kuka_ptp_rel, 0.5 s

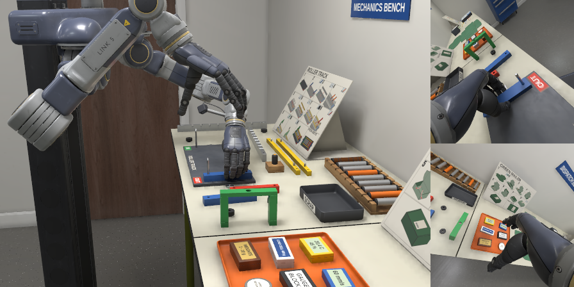R joints 83 81 -46 101 80 -98 10, 419 -418 308, 0 0 -100, 100 0 0, 96, tips 15 -12 123, 21 106 124, 4 106 125, -13 107 122, -28 104 102. L joints 35 61 -91 94 81 -59 -25, 411 -8 32, -10 -2 -100, -17 99 0, 20, tips 15 -27 125, 20 -63 126, 4 -62 125, -12 -60 122, -28 -59 110. Torso joints 566. Base. Camera 546 -1353 511, -12 95 -28, 99 12 -2

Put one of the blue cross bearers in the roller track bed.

L: PTP_REL {A1 0.10, A2 -0.12, A3 -0.10, A4 -0.01, A5 -0.07, A6 0.06, A7 -0.09}
L: GRIP(28.7)
L: SET_thumb({thumb_x -2.2, thumb_y 31.5, thumb_z 9.9})
L: SET_index({index_x 0.7, index_y -21.9, index_z 6.1})
L: SET_middle({middle_x -0.2, middle_y -10.5, middle_z 3.3})
L: SET_ring({ring_x -0.5, ring_y -9.5, ring_z 1.7})
L: SET_little({little_x 0.1, little_y -4.2, little_z 0.0})
